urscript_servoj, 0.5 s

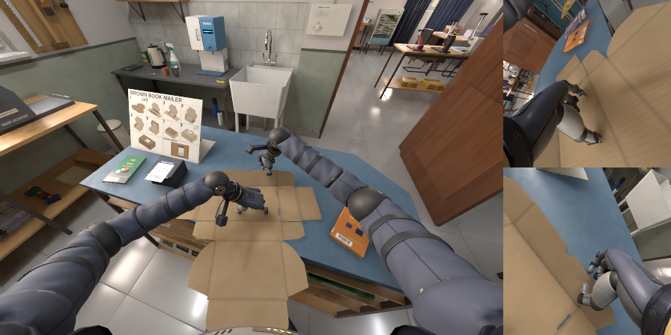R joints 59 15 -57 71 45 -79 24, 628 -61 49, -23 -8 -97, 91 33 -25, 12, tips 17 27 107, 18 63 105, 6 44 74, -10 40 66, -21 39 60. L joints 45 29 -64 105 63 -62 -31, 450 -7 16, 15 -1 -99, 0 100 -1, 58, tips 13 4 124, 15 -94 125, 6 -44 66, -10 -42 59, -21 -41 53. Torso joints 727. Base. Head 0 46. Camera 127 0 591, 70 0 -72, 0 -100 0
servoj([1.0320, 0.2646, -1.0023, 1.2390, 0.7807, -1.3795, 0.4224]) # right
rq_move(224) # right
set_thumb([0.017, 0.027, 0.107]) # right
set_index([0.018, 0.063, 0.105]) # right
set_middle([0.006, 0.044, 0.074]) # right
set_ring([-0.010, 0.040, 0.066]) # right
set_little([-0.021, 0.039, 0.060]) # right
servoj([0.7789, 0.5018, -1.1161, 1.8259, 1.1010, -1.0851, -0.5438]) # left
rq_move(102) # left
set_thumb([0.013, 0.004, 0.124]) # left
set_index([0.015, -0.094, 0.125]) # left
set_middle([0.006, -0.044, 0.066]) # left
set_ring([-0.010, -0.042, 0.059]) # left
set_little([-0.021, -0.041, 0.053]) # left
set_torso([0.727])
set_base([0.000, 0.000, 0.0000])
set_head([-0.0008, 0.8001])

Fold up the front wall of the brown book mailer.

servoj([1.0294, 0.2484, -1.0029, 1.1653, 0.7834, -1.3399, 0.3796]) # right
rq_move(177) # right
set_thumb([0.015, 0.017, 0.107]) # right
set_index([0.015, 0.078, 0.108]) # right
set_middle([0.006, 0.044, 0.075]) # right
set_ring([-0.011, 0.040, 0.066]) # right
servoj([0.7659, 0.5004, -1.1224, 1.7947, 1.1040, -1.0684, -0.5676]) # left
rq_move(110) # left
set_thumb([0.015, 0.001, 0.125]) # left
set_index([0.016, -0.095, 0.126]) # left
set_middle([0.006, -0.044, 0.071]) # left
set_ring([-0.010, -0.040, 0.062]) # left
set_little([-0.021, -0.040, 0.057]) # left
set_torso([0.726])
set_base([0.000, 0.000, 0.0001])
